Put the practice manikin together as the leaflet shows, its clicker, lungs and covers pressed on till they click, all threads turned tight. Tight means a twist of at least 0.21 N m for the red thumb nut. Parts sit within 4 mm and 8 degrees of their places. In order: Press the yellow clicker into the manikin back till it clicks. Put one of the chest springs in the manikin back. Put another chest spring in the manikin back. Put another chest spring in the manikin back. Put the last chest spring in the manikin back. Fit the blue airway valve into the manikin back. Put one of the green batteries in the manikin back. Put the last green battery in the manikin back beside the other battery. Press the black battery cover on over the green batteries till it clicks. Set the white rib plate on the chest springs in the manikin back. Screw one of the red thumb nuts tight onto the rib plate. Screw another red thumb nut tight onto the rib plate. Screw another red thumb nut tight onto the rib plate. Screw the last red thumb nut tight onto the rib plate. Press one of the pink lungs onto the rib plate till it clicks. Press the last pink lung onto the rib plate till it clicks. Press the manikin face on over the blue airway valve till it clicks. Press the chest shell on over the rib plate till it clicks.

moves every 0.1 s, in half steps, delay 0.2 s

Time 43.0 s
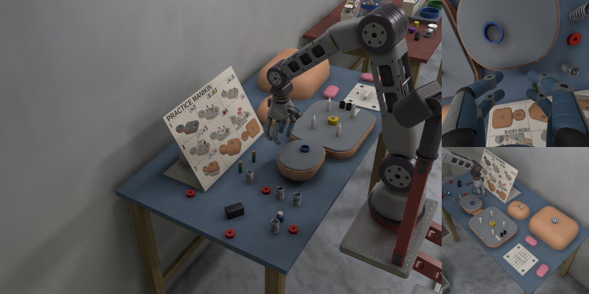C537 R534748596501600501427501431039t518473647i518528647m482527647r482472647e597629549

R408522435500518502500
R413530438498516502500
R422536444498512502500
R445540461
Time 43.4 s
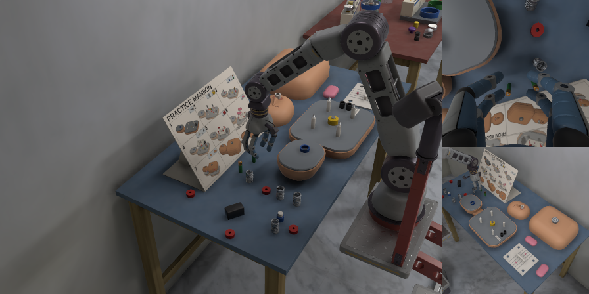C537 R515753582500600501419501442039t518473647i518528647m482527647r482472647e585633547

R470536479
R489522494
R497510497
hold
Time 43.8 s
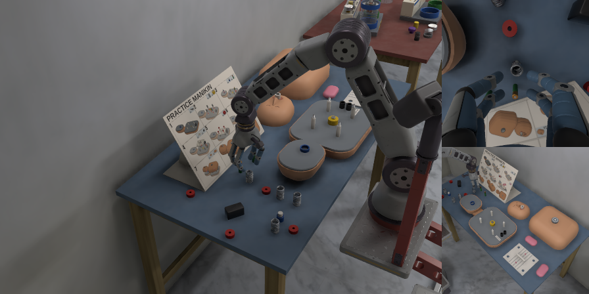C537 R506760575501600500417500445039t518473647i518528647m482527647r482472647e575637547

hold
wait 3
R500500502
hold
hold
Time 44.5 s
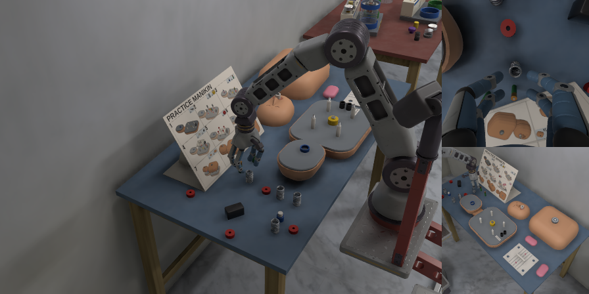C537 R505761575500600500417500445039t518473647i518528647m482527647r482472647e574638547

hold
R500518500
R500536498
R500542498
R500530500
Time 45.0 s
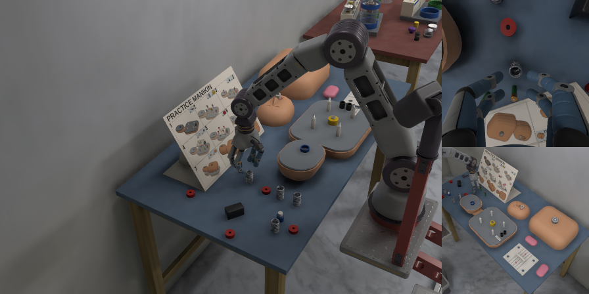C537 R505763575500600500417500445039t518473647i518528647m482527647r482472647e573638547

R498518502
hold
hold
hold
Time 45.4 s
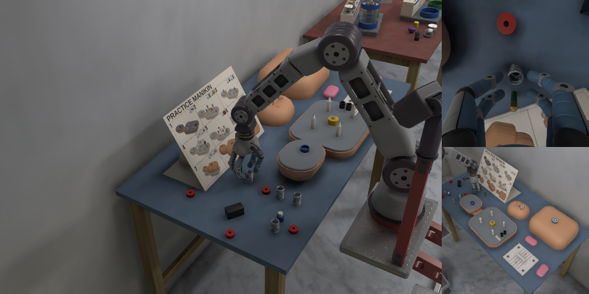C537 R505769575500600500417500445039t518473647i518528647m482527647r482472647e570640549

hold
R500502498t500504500i500496500m500497500r500504500
Rt500507500i500493500m500493500r500507500
R500502498t500510500i500490500m500490500r500510500
Rt500501500i500498500m500498500r500502500
Rt500505499i500492498m500493498r500508498
Rt500509497i500487496m500489496r500512496
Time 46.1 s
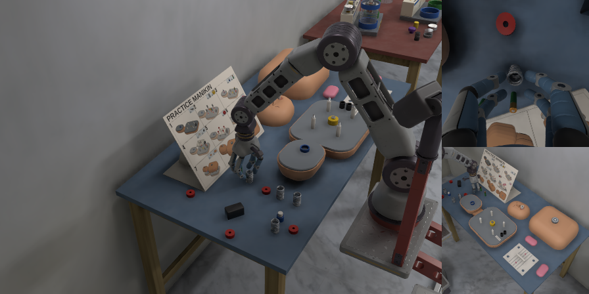C537 R505769575500600500417500445027t518479647i518522647m482522647r482478647e570641549

Rt500513496i500482494m500483494r500517494
hold
R500492500t500513496i500482494r500509497
R500480500m500496499r500504499
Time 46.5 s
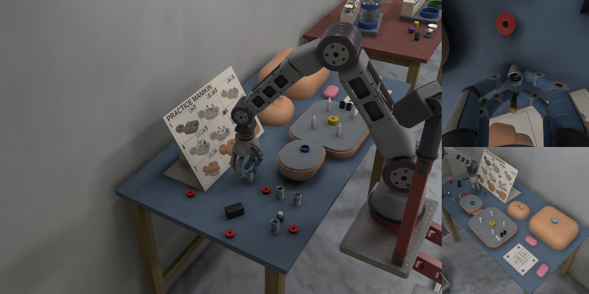C537 R505769575500600500417500445022t518481646i518519646m482511643r482489644e570641549

R500460500
R503442505t500512495i500482493
R520426521
R542424540
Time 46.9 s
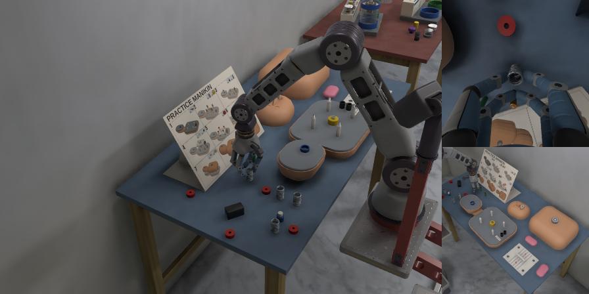C537 R505765575500600500417500445021t518482647i518519647m482507642r482494642e572639548

R563434557
R573452567500502498500
R580466573
R582474575
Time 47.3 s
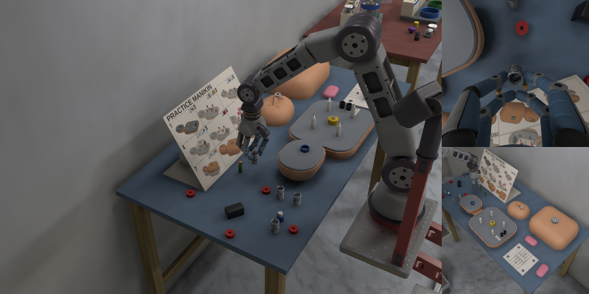C537 R513751582500600500417500445021t518482647i518519647m482507642r482494642e583633547

R582478575
R581480577
R584480576
R584480576
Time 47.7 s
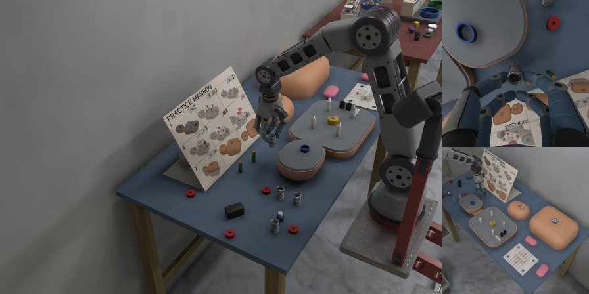C537 R529744597500600500416500445021t518482647i518519647m482507642r482494642e593630549

R582480575
R581482577
R581482577
R582484575
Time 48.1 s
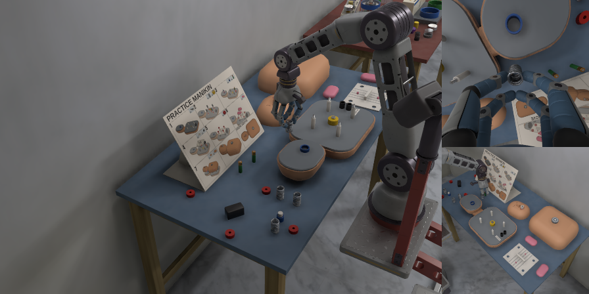C537 R546740613500600499416500445021t518482647i518519647m482507642r482494642e601629552

R578488572
R573494567
R554502551
R536508532
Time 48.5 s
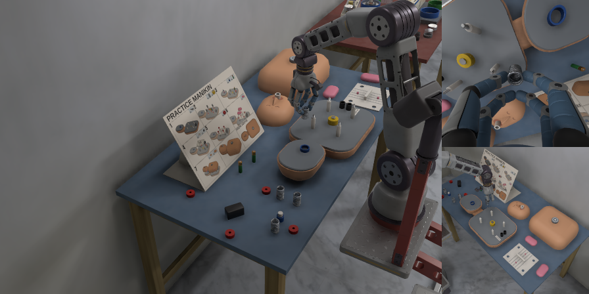C537 R563737628500600500416499445021t518482647i518519647m482507642r482494642e606629556

R517508516
hold
hold
hold
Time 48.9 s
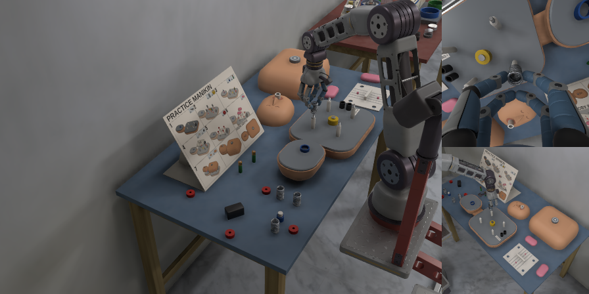C537 R571738636500600500416500445021t518482647i518519647m482507642r482494642e607630560

hold
R500504502500500498500
R499508504
R497518503500500498500
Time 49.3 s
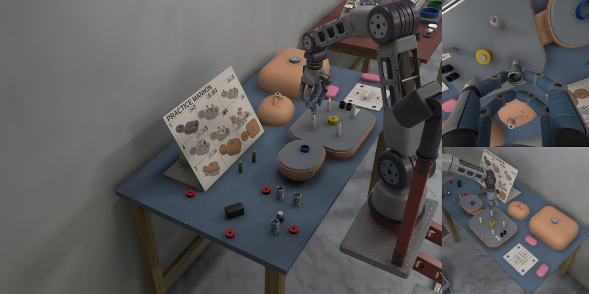C537 R571738636500600500416500445021t518482647i518519647m482507642r482494642e607630560

R500524502
R500526500
R500520500
R500518500
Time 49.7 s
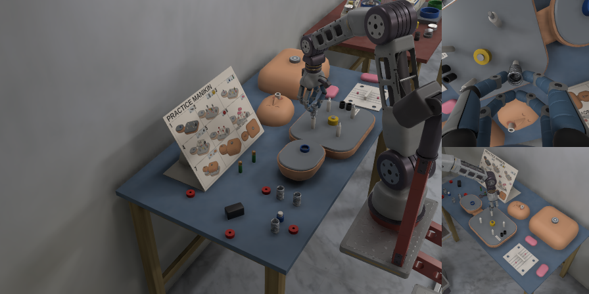C537 R571742637501600500416501445021t518482647i518519647m482507642r482494642e606631562

R500516500
hold
hold
hold
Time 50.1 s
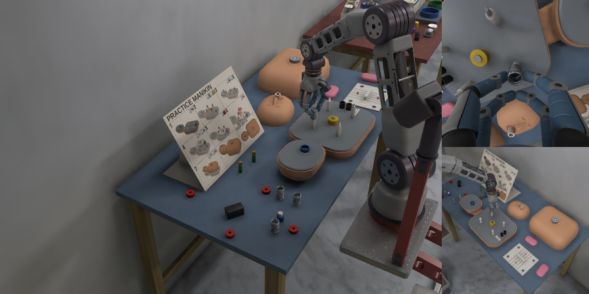C537 R571746637501600500416501445021t518482647i518519647m482507642r482494642e605632564

R500518500
R500538500
R500548500
R500542500
R500534500
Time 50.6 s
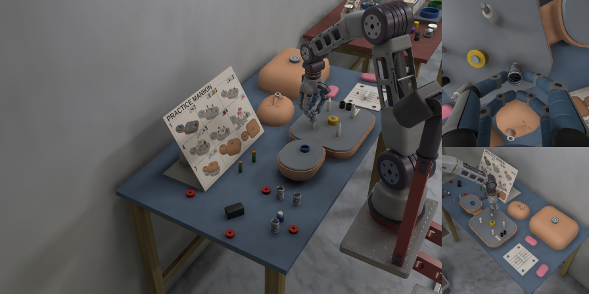C537 R571750637501600500416501445021t518482646i518519647m482507642r482494642e604633566

R500522500
R500512500
hold
hold
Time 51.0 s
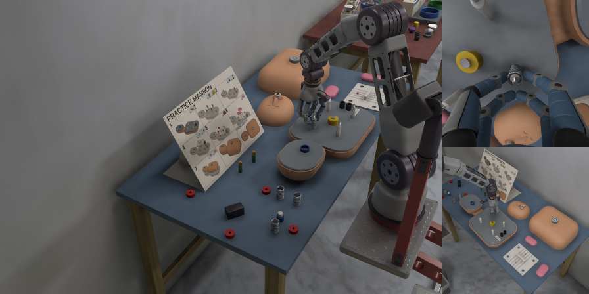C537 R571757637501600500416501446021t518482647i518519647m482507642r482494642e603634569

R500500500t500509497i500487496m500497499r500503499
Rt500503499i500495499m500499500r500501500
R500498500t500499500i500501500m500501500r500499500
R500494500
R500478500i500501500m500501500r500499500
R499458496t500499500m500501500r500499500
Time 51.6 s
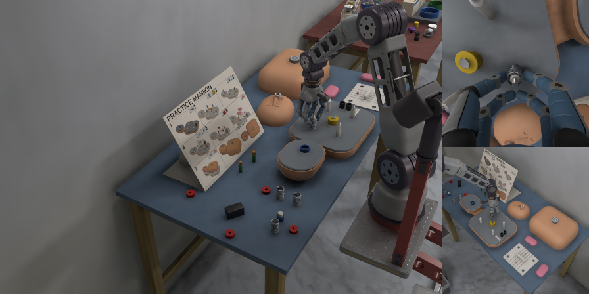C537 R571757637501600500416501446024t518480647i518520647m482508643r482493643e603634569

R495436478500498500500t500497500i500502500m500503500r500497500
R487428458500496500500t500493500i500507500m500511502r500489502
R479440430500494500500t500493500i500508500m500515503r500484503
R472462412498490500500t500496500i500505500m500515503r500485503
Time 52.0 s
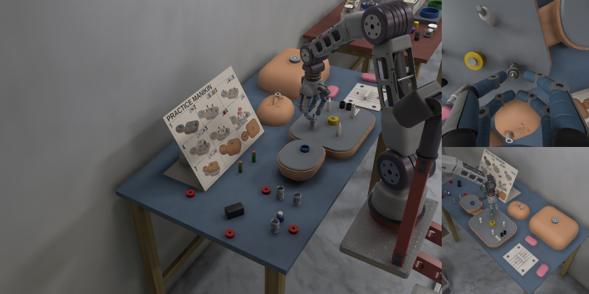C537 R570747634501600500417501445027t518478647i518521647m482509643r482491643e605632565

R469482399498488500500m500510502r500489502
R469494397498488500500m500506501
R467502397500488502500
R469508397500486502500
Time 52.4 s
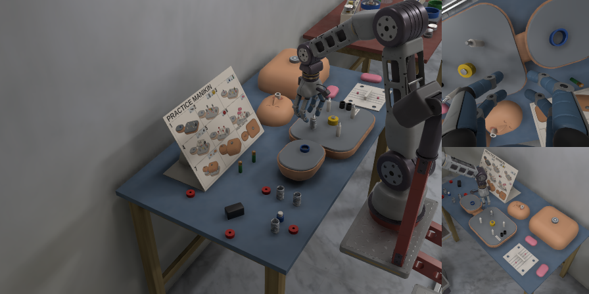C537 R564740616501600500421501439039t518473647i518527647m482525646r482475646e608627550

R467510397500486502500
R469508397498486500500
R467508399498488500500
R469510399498488502500
